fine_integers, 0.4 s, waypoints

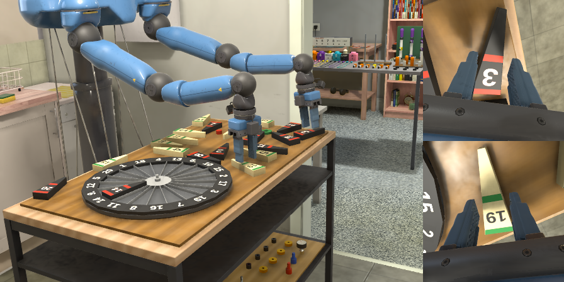R 728 -238 55, 0 0 -100, 36 93 0, 42. L 776 182 54, 14 -1 -99, 87 -47 12, 42. Base. Camera 1449 -1588 569, -51 81 -29, 85 52 -5
72839,-23846,5474,5750,30864,33,4242,77622,18245,5438,26251,15760,1736,4172,0,0,0

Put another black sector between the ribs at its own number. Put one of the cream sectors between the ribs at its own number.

72768,-23984,3558,5769,30861,35,4242,77678,18173,3395,26141,15697,1965,4172,4,-9,-1
